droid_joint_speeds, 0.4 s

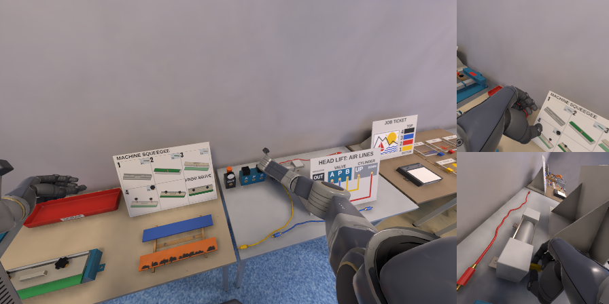R joints 30 58 -86 31 25 -67 126, 610 -435 24, 26 -4 -97, -15 -99 0, 1, tips 14 35 105, 18 58 107, 7 45 62, -11 43 56, -22 42 51. L joints 59 33 -30 121 34 -90 58, 493 329 371, 54 -50 -68, -68 -73 0, 26, tips 15 -26 125, 21 -67 125, 4 -67 125, -12 -68 122, -28 -70 109. Torso joints 727. Base. Camera 110 -16 750, 72 -19 -66, -25 -97 0

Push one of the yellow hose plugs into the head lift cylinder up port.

[-0.05, 0.00, 0.02, -0.05, 0.00, -0.03, 0.04, 1.00, 0.000, 0.000, 0.000, 0.000, 0.000, 0.000, 0.000, 0.000, 0.000, 0.000, 0.000, 0.000, 0.000, 0.000, 0.000, 0.00, 0.00, 0.00, 0.00, 0.00, 0.00, 0.00, 0.73, 0.000, 0.000, 0.000, 0.000, 0.000, 0.000, 0.000, 0.000, 0.000, 0.000, 0.000, 0.000, 0.000, 0.000, 0.000, 0.000, 0.000, 0.000, 0.000]
